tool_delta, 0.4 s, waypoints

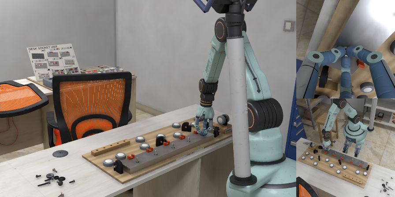R 294 688 1617, -2 100 4, -67 -4 74, 3, tips 0 -9 146, 8 5 147, -9 6 146. Base. Camera 748, 0 30 95, 100 -2 0

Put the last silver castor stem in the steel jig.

R500500493500500500522t500486500i512507500m488507500 B500500500
